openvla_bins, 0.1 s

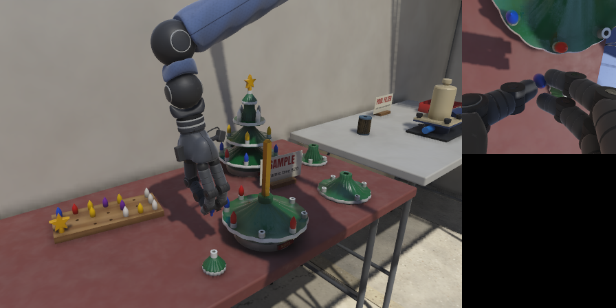R -54 114 812, 17 94 31, 63 14 -76, 2, tips 0 -13 176, 15 15 178, -15 8 176. Base. Camera 1268, 0 -93 -37

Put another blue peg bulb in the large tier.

145 130 121 128 128 128 0 128 128 128 128 128 128 128 128 128 128 128 128
